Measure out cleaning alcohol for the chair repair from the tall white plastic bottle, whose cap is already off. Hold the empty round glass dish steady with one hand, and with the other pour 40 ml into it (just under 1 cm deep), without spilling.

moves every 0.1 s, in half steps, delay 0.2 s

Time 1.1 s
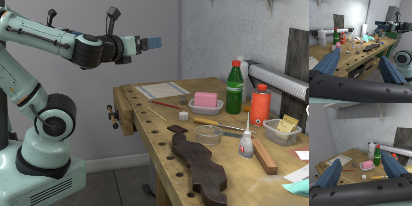C520 R493549503556507583583486445094e387528458 L423560588581507442442503419094e346525561

hold
Re499508478
Re497520446
Re496534417
Re501542403
Re507546403
R500500500e512548407
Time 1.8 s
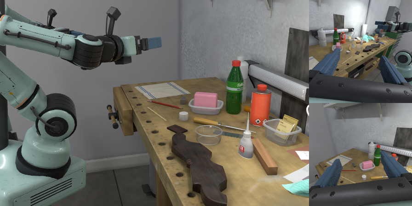C520 R493549503556507583583486445094e387531451 L423560588581507442442503419094e346525561

Re517548413
Re521548418
Re525548424
Re527546433
Re528542442
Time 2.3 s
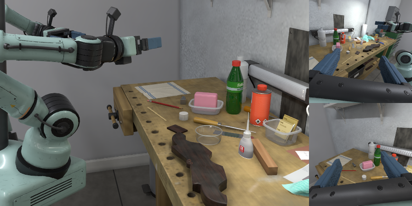C520 R493549503556507583583486445094e389541431 L423559588581507442442503419094e346525561

R506498508e533528452
R515498520e544510462
R530498544
R544498570
R557498595
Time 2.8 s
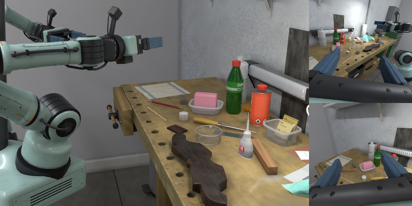C520 R494549505556507583582486445094e396548419 L423559588581507442442503419094e346525561

R561500609
R563502614499504502500e728494492
R565506615499508504500e713486531
R571508610498516506500
R576514608497520508500
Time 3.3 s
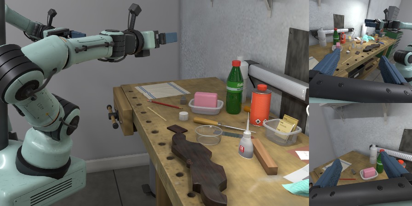C520 R507549525556508582582486445094e432546410 L423559588581507442442503419094e346524561

R582520601499526510500
R588528597498530512500
R590534591497536514500
R592540586497540516500
R590546579497542516500
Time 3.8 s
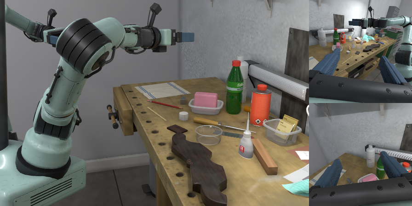C520 R524552546568513572573491433094e464537429 L423560588581507442442503419094e346525560

R588550572496542518500
R585554567496544518500
R582558563496544518500
R581562565496544518500
R583566568496542518500
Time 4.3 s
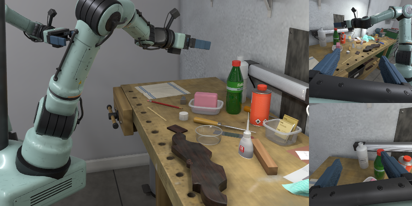C520 R542562563584524549551497414094e467523465 L423560588581507442442503419094e346525560

R581568572499536516500
R578566575499530515500
R571560572499522510500
R562552565500514506500
R549540550499508504500
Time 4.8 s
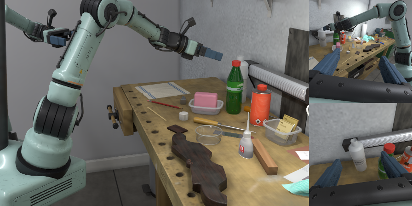C520 R559575578590535525526500404094e462526506 L423560588581507442442503419094e346525560

R535526533
R521514520
hold
R505502504
hold
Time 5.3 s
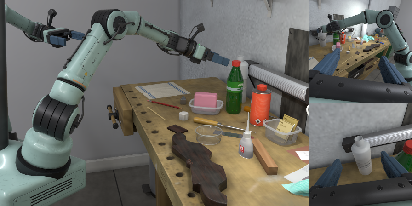C520 R567582587591538520521500402094e466538522 L423560588581507442442503419094e346525560

hold
hold
R513516500
R528536503
R552564507
R568584512
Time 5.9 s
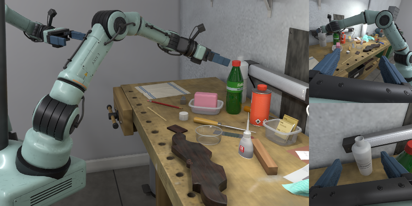C520 R568582587591537520521500402094e466539522 L423560588581507442442503419094e346525561

R573592514
R571588515
R561574514
R549560512500500500478
R535542510
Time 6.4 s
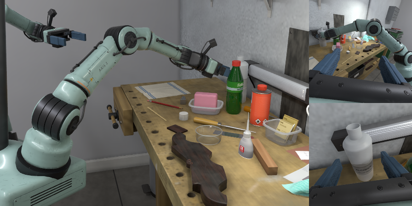C520 R581598589591538519521500402094e475553530 L423560588581507442442503419094e346525560

R523528506
hold
hold
hold
R500500500500498500460
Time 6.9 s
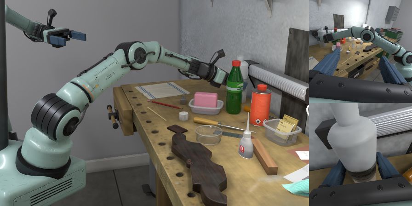C520 R588607590591538519521500402072e481565532 L423560588581507442442503419094e346525560

R500502500500498500460
R502502501500500500490
R502502501500500500490
R502502501500500500490
hold
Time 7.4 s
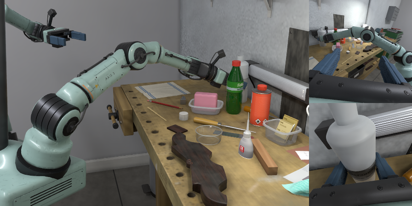C520 R588607591590538520522500402063e481564532 L423560588581507442442503419094e346525561

hold
hold
hold
R498488499
R490470499
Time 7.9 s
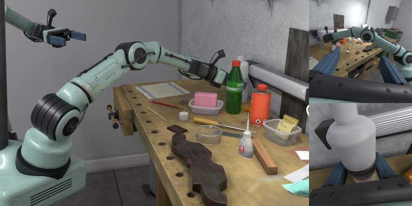C520 R588607591591538520522500402063e481564532 L423560588581507442442503419094e346525561

R468442494e469442492
R442420489
R420412480501494498500
R406414471500488500500
R400424460500480500500
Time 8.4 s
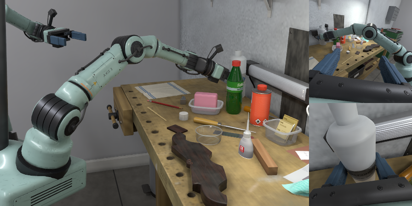C520 R584600590590538520522500402063e477557530 L423560588581507442442503419094e346525561

R397432449500476500500 L501500498
R396444438499468502500 L511504491
R402454427499462502500 L526508479501498503500
R413468420499456504500 L552516458503494505500
R423478415498454506500 L573524440504492508500
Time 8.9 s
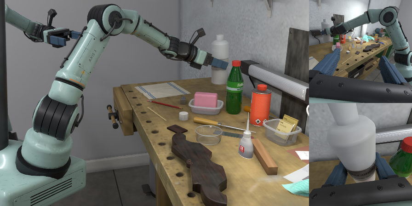C520 R563584582587537533535499406063e463532515 L424560588581507442442503419094e346525561

R436486413495454509500 L590534427503490509500
R447492413492454510500 L595540424503488511500
R460498417492458510500 L591540429503488511500
R472502421490462509500 L585536436503488509500
R481504426490466509500 L579534442503490509500
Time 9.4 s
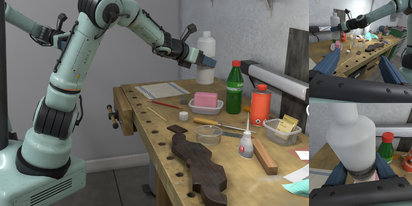C520 R547579564571542557563500422063e466522477 L438565576584512447446502416094e346523557

R485504432489468509500 L573532444503490509500
R487504432489470509500 L570532448503490509500
R491508427484470509500 L574532443503490509500
R493512415482468511500 L585536436503490509500
R496518406477464511500 L594540428504488512500
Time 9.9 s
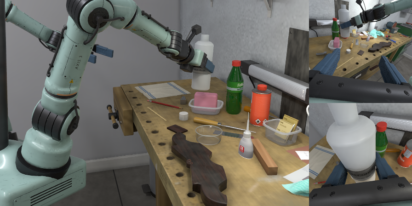C520 R543580549551551569580500441063e462521461 L455572563586519453452500412094e350522557

R498520398475464513500 L601540424504488512500
R502522393473464512500 L603540420505488510500
R503524391471464511500 L601538418503488509500
R506524388470464509500 L601538418503488509500
R507524386470464507500 L599536417503488511500
